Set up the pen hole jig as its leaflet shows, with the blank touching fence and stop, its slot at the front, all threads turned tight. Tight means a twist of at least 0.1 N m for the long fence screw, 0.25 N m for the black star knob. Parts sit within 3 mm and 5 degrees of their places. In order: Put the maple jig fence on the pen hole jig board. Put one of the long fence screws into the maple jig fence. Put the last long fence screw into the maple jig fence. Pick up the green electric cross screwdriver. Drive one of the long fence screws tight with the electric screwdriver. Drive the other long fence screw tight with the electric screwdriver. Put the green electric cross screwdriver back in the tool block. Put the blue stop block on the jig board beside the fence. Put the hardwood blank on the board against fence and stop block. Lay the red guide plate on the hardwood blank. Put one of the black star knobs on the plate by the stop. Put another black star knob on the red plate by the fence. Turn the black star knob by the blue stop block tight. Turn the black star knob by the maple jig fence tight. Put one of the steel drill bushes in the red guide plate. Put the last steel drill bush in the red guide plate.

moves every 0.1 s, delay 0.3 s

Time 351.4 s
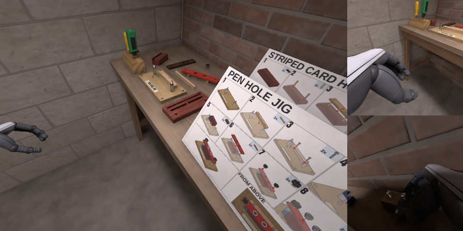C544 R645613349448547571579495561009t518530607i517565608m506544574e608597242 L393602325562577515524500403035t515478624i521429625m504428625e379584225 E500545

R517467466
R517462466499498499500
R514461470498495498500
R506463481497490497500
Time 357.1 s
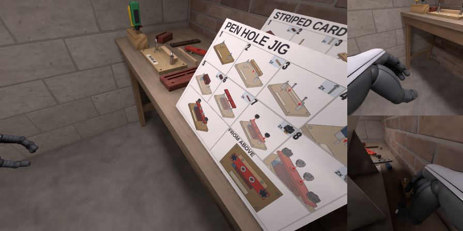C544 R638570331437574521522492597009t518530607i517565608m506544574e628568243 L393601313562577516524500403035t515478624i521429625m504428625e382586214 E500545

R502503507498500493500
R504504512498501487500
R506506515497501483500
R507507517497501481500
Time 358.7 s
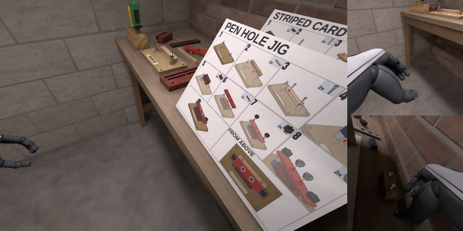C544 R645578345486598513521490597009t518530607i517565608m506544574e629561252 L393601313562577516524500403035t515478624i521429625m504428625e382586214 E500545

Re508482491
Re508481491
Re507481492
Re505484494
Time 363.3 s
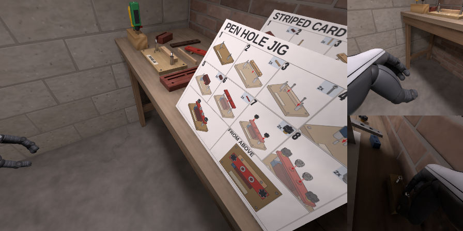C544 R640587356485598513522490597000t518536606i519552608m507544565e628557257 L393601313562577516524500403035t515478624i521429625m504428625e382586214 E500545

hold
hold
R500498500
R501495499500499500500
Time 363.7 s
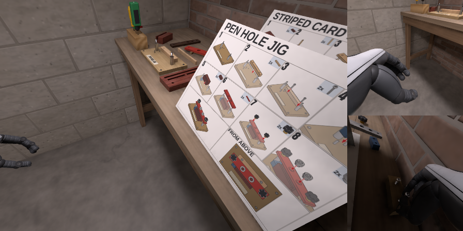C544 R641586356485598513522490597000t518536606i519552608m507544565e628556258 L393601313562577516524500403035t515478624i521429625m504428625e382586214 E500545

R504492492500498500500
R508491484500496499500
R510492476500493497500
R512493472499491496500
R513490470499489496500
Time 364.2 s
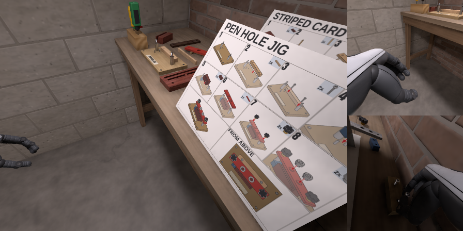C544 R641584355485598513520490597000t518536606i519552608m507544565e628556257 L393601313562577516524500403035t515478624i521429625m504428625e382586214 E500545

R512485470499487495500
R510479472500484493500
R509475477500483493500
R506479484500486495500
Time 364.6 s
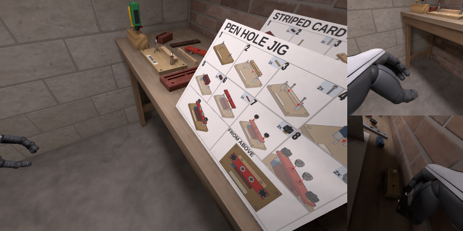C544 R646580344489599511508490599000t518536606i519552608m507544565e632551248 L393601313562577516524500403035t515478624i521429625m504428625e382586214 E500545

R504485490500490497500
R502492495500495498500
hold
hold
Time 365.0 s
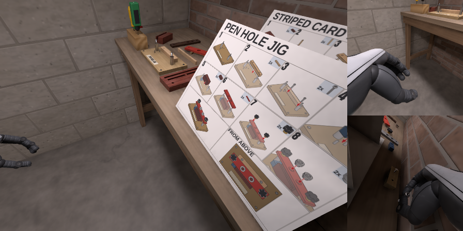C544 R650571334496599510485490598000t518536606i519552608m507544565e634546242 L393601313562577516524500403035t515478624i521429625m504428625e382586214 E500545

hold
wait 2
R500497500e500496499 L500497500
R500491500e499493500 L500491500e500493500
R501484499501500500500e498491502 L500485500e500487500
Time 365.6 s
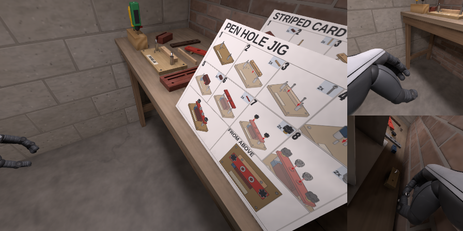C544 R651569333497599510480490598000t518536606i519552608m507544565e634545243 L393601313562577516524500403035t515478624i521429625m504428625e382586214 E500545

R500480499e497489503 L500480499e500482500
R500477499e496486505 L500476499e499479500
R500473500e495484507 L500472500501500500500e497477500
R500475500e496484506 L500475500e498478500
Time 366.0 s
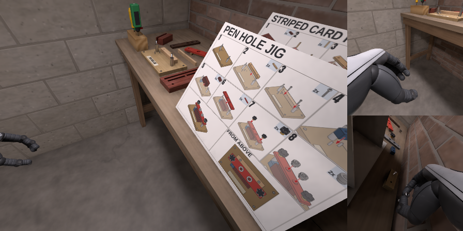C544 R651568334497599511480489597000t518536606i519552608m507544565e634546244 L393601315562577516524500403035t515478624i521429625m504428625e382586216 E500545

R500478500e496483504 L500478500e499479500
R500479500e496482503 L500479500e499479500
R500480500e496482503 L500481500e499479500
R500480500e496482503 L500480500e499479500
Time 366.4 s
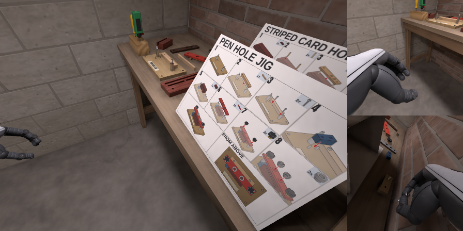C544 R651567338497599511480489597000t518536606i519552608m507544565e632549251 L393599319562577516524501403035t515478624i521429625m504428625e381586220 E500545

R500480500e496481502 L500480500e499479500
R500479500e496481503 L500479500e499479500
R500480500e496481503 L500480500e500479500
R500479501e496480502 L500480500e500478500
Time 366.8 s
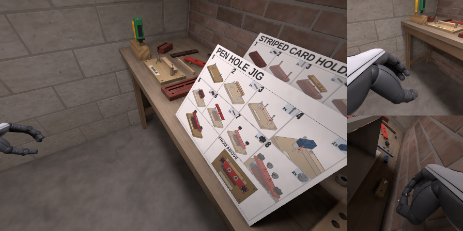C544 R651567343497599511480489597000t518536606i519552608m507544565e630549257 L393599323562577516524501403035t515478624i521429625m504428625e381585224 E500545

R500479500e496479502 L500479500e500478500
R500479500e496479502 L500479500e500478501
R500479500e496478502 L500479500e499478501
R500480501e496479502 L500479500e499478501
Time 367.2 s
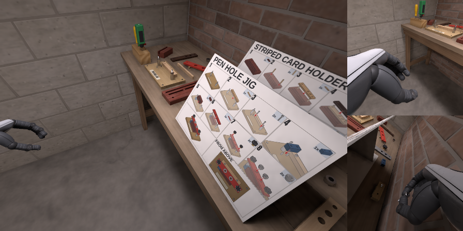C544 R651567346497599511480489597000t518536606i519552608m507544565e629550261 L393600326562577516524501403035t515478624i521429625m504428625e381586227 E500545

R500481501e496479503 L500480500499500500500e500479501
R500481500e496479502 L500481500e500478501
R500480500e496478502 L500480500e500477500
R500482501t501503500i501497498e496478502 L500481500e501478499
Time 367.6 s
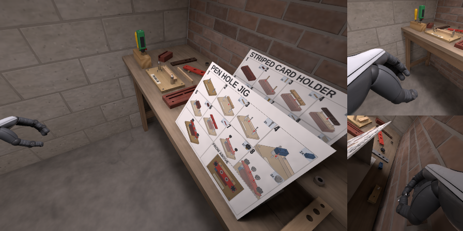C544 R651568350497599511480489597000t518536606i519552608m507544565e627549266 L393600330562577516524501403035t515478624i521429625m504428625e381585231 E500545

R500485501e496481502 L500486501e501481499
R500492501e497489503 L500492501e501488500
R500497500499500500500t500502499i500498498e497497503
Rm500500501e499500502
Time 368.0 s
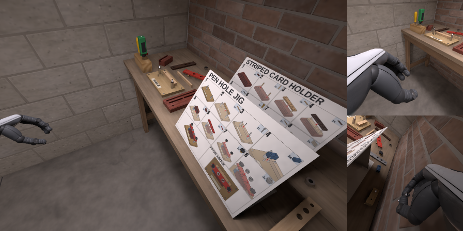C544 R651569353497599511480489597000t518536606i519552608m507544565e625550270 L393601333562577515524500403035t515478624i521429625m504428625e381586234 E500545

Ri500498499m500500502
R500499500
Rm500500502
hold
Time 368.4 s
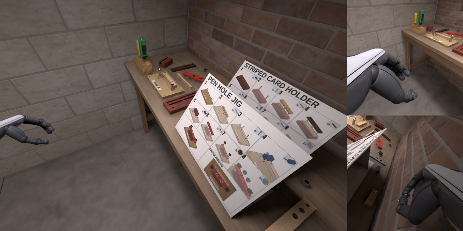C544 R651570353497599510480490598000t518536606i519552607m507544565e624552271 L393602333562577515524500403035t515478624i521429625m504428625e381587234 E500545

B502501500
B506505501
B512509502
B518514503
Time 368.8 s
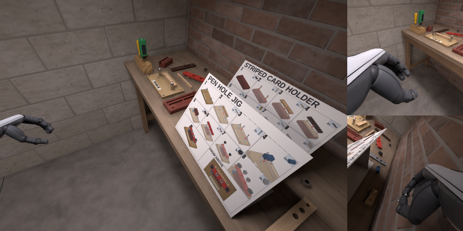C544 R651570353497599510480490598000t518536606i519552608m507544567e624551271 L393602333562577515524500403035t515478624i521429625m504428625e381587234 E500545

B524518503
B529522504
B533526505
B538530506
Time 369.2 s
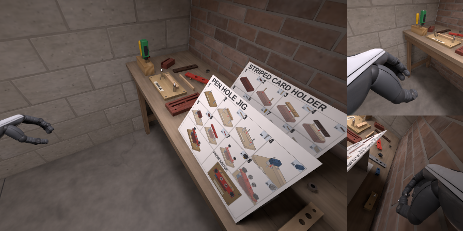C544 R651570353497599510480490597000t518536606i519552608m507544568e624551271 L393602333562577516524500403035t515478624i521429625m504428625e381587234 E500545

B542533506
B546535507
B549537508
B551540508
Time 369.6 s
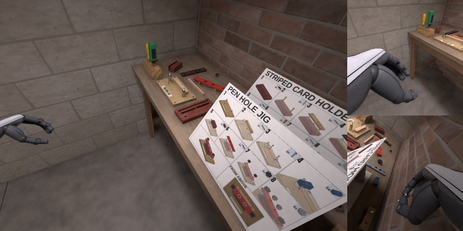C544 R651570353497599510480490597000t518536606i519552608m507544568e622551274 L393602334562577516524500403035t515478624i521429625m504428625e379587237 E500545

B553542508
B555543508
B555543508
B555543508
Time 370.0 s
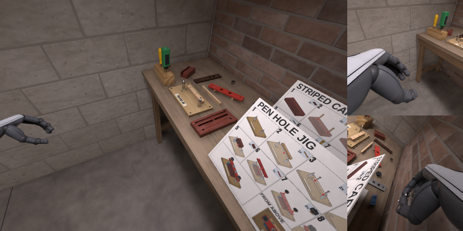C544 R651570353497599510480490598000t518536606i519552608m507544568e624551271 L393602333562577515524500403035t515478624i521429625m504428625e381587234 E500545

B555542509
B554542509
B552541508
B550539507
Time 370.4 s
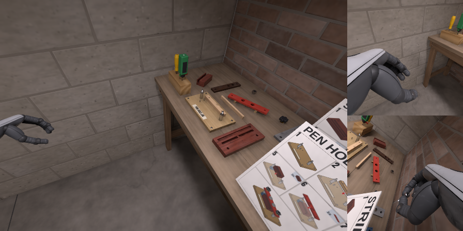C544 R651570353497599510480490598000t518536606i519552608m507544568e624551271 L393602333562577515524500403035t515478624i521429625m504428625e381587234 E500545

B547536507
B544533507
B540531506
B535528505
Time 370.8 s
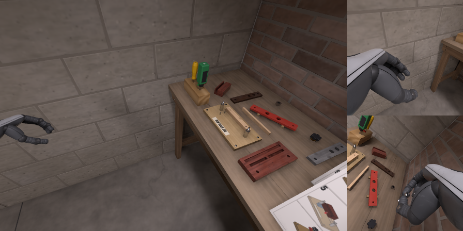C544 R651570353497599510480490598000t518536606i519552608m507544568e625551271 L393602333562577515524500403035t515478624i521429625m504428625e381587234 E500545

B531524504
B526519504
B520515503
R501500499 B514511502
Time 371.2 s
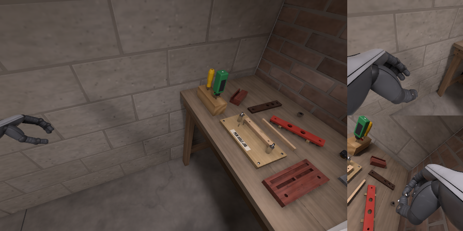C544 R651570353497600510480490598000t518536606i519552608m507544568e625551270 L393602333562577515524500403035t515478624i521429625m504428625e381587234 E500545

B509507501
hold
hold
hold
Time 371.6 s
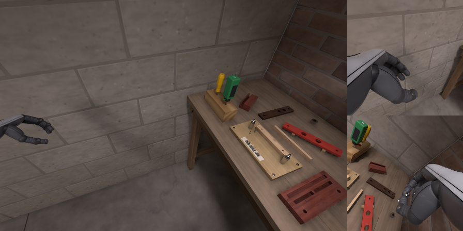C544 R651570353497600510480490598000t518536606i519552608m507544568e625551270 L393602333562577515524500403035t515478624i521429625m504428625e381587234 E500545

hold
hold
hold
hold
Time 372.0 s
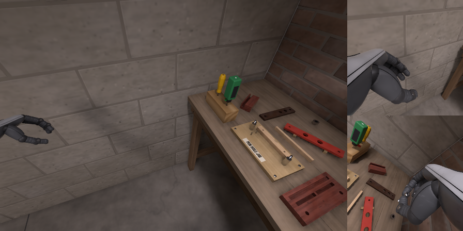C544 R651570353497599510480490598000t518536606i519552608m507544568e624551271 L393602333562577515524500403035t515478624i521429625m504428625e381587234 E500545

R499501501
R495505506500503500500
R490512512500506500500
R483522521500511501500
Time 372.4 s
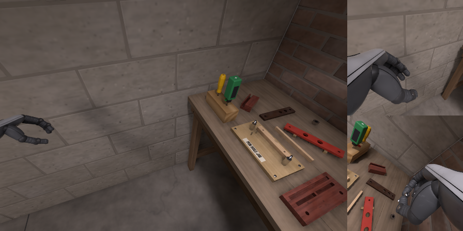C544 R651570353497599510480490598000t518536606i519552608m507544568e624552271 L393602333562577515524500403035t515478624i521429625m504428625e381587234 E500545

R477530528500515501500
R472535530500517501500
R470536527500518501500
R469537522501518501500
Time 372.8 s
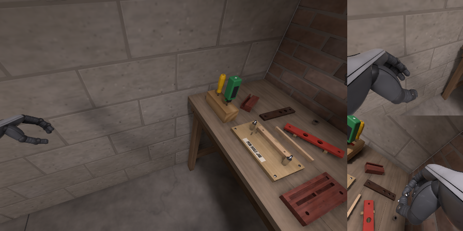C544 R646577360497599510492490599000t518536606i519552608m507544568e623555272 L393602333562577515524500403035t515478624i521429625m504428625e381587234 E500545

R469538518501519501500
R469539513501519501500
R469539509500519501500t501503499i501497498m500500499
R469538504500519501500t501504499i501496498m500500498
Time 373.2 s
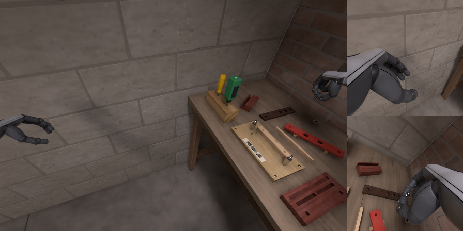C544 R633592370498599510518490598000t518536606i519552608m507544568e618565274 L393602333562577515524500403035t515478624i521429625m504428625e381587234 E500545

R469538500501519501500
R469537495501518500500m500501498
R470536491500518501500
R472534489501517501500
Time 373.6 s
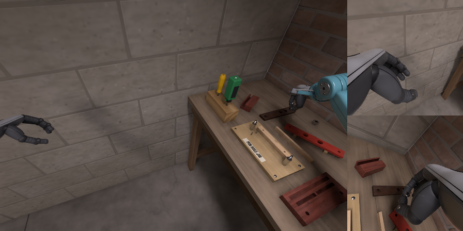C544 R620608374500599511544490589000t518536606i520552608m507544566e611576275 L393602333562577515524500403035t515478624i521429625m504428625e381587234 E500545

R475532487501516501500t500503498i500497498
R481525488500512500500t500502499i500498499m500499501
R487517492500508500500m500499502
R493508496500504500500
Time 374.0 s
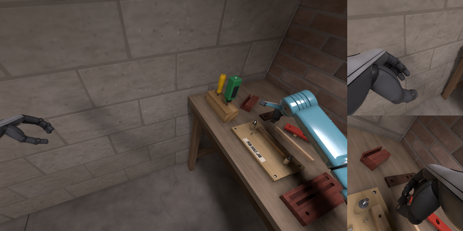C544 R608623370502599512565490575000t518537607i520552608m507545565e603586274 L393602333562577515524500403035t515478624i521429625m504428625e381587234 E500545

Rm499500502
hold
hold
R500501500
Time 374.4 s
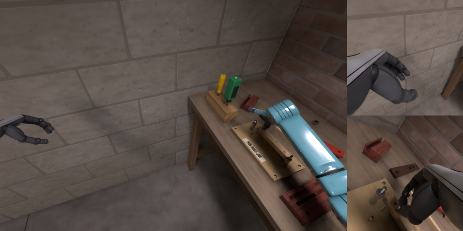C544 R603629367503599512573490568000t518536607i519552608m507544566e598591272 L393602333562577515524500403035t515478624i521429625m504428625e381587234 E500545

R500503500
R500505499500500501500
R499506499
R499506499500500501500
R500505500500500501500
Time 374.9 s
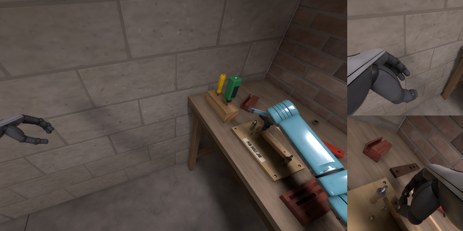C544 R603630367503599512573490568000t518536607i519552608m506544567e598592272 L393602333562577515524500403035t515478624i521429625m504428625e381587234 E500545

R500504500
R500504500
R500503500
hold
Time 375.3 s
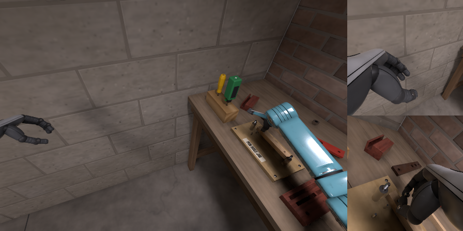C544 R603632366501599512573491568000t518536607i519552608m506544567e598592272 L393602333562577515524500403035t515478624i521429625m504428625e381587234 E500545

R500501500
hold
hold
hold
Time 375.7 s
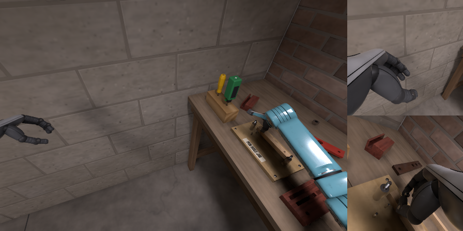C544 R603633366501599512573491568000t518536607i519552608m506544567e598592271 L393602333562577515524500403035t515478624i521429625m504428625e381587234 E500545

R500502500
R500504500t500502499i500498499
R500505500t500501500i500499500
R500505500t500499500i500501500
Rt500498500i500501500
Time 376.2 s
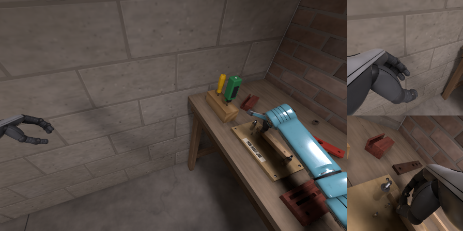C544 R603634366501599512573491568000t518536607i519552608m506544567e597593271 L393602333562577515524500403035t515478624i521429625m504428625e381587234 E500545

Rt500498500i500502500
Rt500497500i500503500
Rt500494501i499507499m500500501
Rt500495500i499509500m500500502
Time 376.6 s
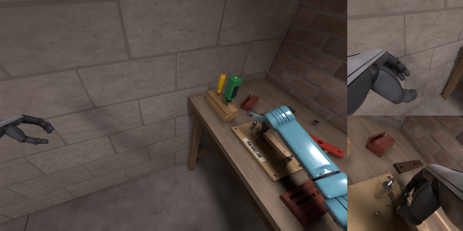C544 R603636366501599512573491568000t518535607i519553608m506544568e597593271 L393602333562577515524500403035t515478624i521429625m504428625e381587234 E500545

Rt500498500i499507500m500500502
Rt500501499m500500502
Rm500500502
Rm500500502
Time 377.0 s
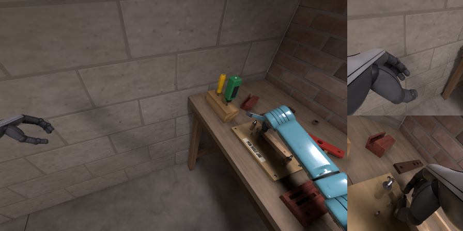C544 R603636366501599512573491568008t518530607i518561608m506544569e597593271 L393602333562577515524500403035t515478624i521429625m504428625e381587234 E500545

Rm500500502
Rm500500502
R500497500m500500502
R500491500m500500502
R502481500500499500500t500498500i500501499
R505470502500498500500e512489503
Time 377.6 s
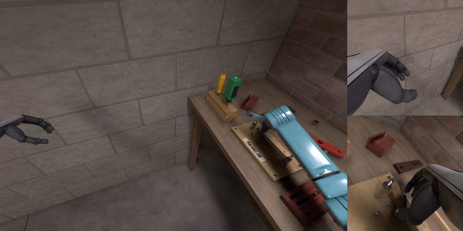C544 R603636366501599512573491568008t518531606i518564608m506544572e597593271 L393602333562577515524500403035t515478624i521429625m504428625e381587234 E500545

R512462506501494500500i500501500
R522460511501488501500
R530460514501484502500
R533459516501483502500
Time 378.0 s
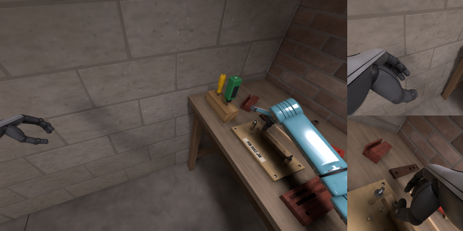C544 R604626367501599512571491570010t518529606i518564607m506544574e600591272 L393602333562577515524500403035t515478624i521429625m504428625e381587234 E500545

R534459516501482501500
R534459516502481501500
R534459512502481502500
R535460507501482502500
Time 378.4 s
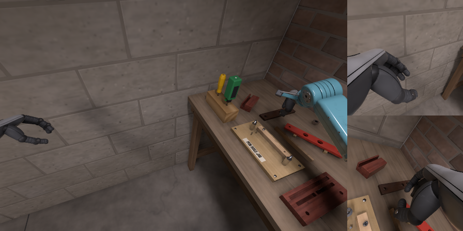C544 R616609373496599513554491584010t518529606i518565608m506544574e608581274 L393602333562577515524500403035t515478624i521429625m504428625e381587234 E500545

R535460499501482501500
R533461489501482501500
R531463478501483501500
R528467468501485501500
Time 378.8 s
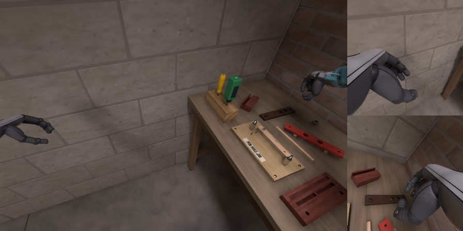C544 R631592377490599513530491595010t518529606i518565608m506544574e612567280 L393602333562577515524500403035t515478624i521429625m504428625e381587234 E500545

R524472460500487501500
R519477455500489501500
R515482452500491501500
R513486450500493501500
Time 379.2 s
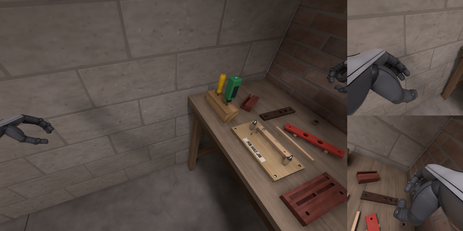C544 R643577367485598512507489599010t518529606i518565608m506544574e618556279 L393602333562577515524500403035t515478624i521429625m504428625e381587234 E500545

R510489456499494501500
R506492468499496500500
R503496482499498500500
R501499493
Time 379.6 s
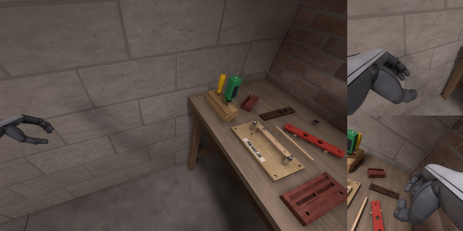C544 R649569347483598511495488599010t518529606i518565608m506544574e626556266 L393602333562577515524500403035t515478624i521429625m504428625e381587234 E500545

hold
R500501500
hold
hold
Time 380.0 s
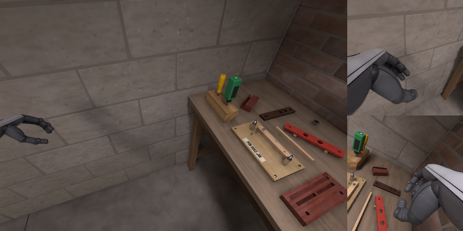C544 R651568340483598510492489599010t518529606i518565608m506544574e629555259 L393602333562577515524500403035t515478624i521429625m504428625e381587234 E500545

hold
B498499500
B494496499
R500500499 B489491498
B483486496
B477481495
B471477495
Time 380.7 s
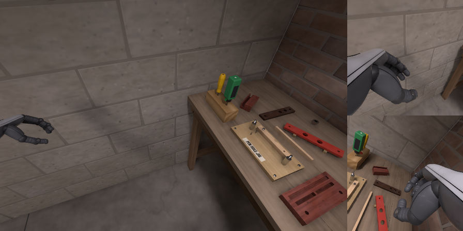C544 R651568340483598509492489599010t518529606i518565608m506544574e630555258 L393602333562577515524500403035t515478624i521429625m504428625e381587234 E500545

B466473494
B461469493
B457466492
B454464491
